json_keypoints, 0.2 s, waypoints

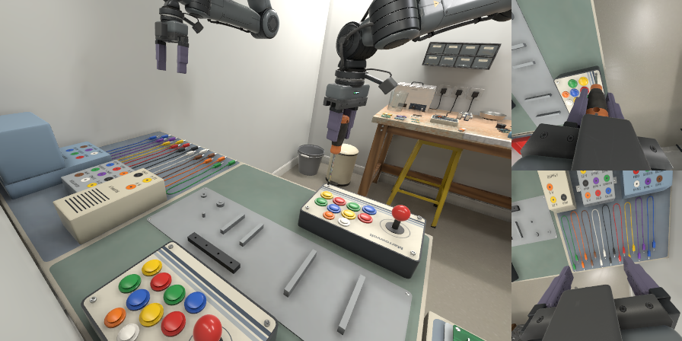R 276 -290 325, 17 0 -99, 0 -100 0, 94. L 167 233 205, -2 0 -100, -92 39 2, 33. Base. Camera 753 401 400, -71 -52 -48, -60 80 4
{"right": {"points": [255.3, -290.1, 443.2, 275.5, -233.1, 324.9, 275.7, -347.1, 324.9]}, "left": {"points": [168.8, 232.3, 325.4, 142.5, 243.2, 205.9, 191.2, 222.4, 205.0]}, "base": [0.0, 0.0, 0.000]}

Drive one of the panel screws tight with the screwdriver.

{"right": {"points": [254.7, -290.1, 443.2, 274.7, -233.0, 324.9, 275.0, -347.0, 324.9]}, "left": {"points": [168.2, 233.1, 329.9, 145.9, 241.0, 210.3, 186.9, 226.8, 209.6]}, "base": [-0.3, 0.2, 0.000]}
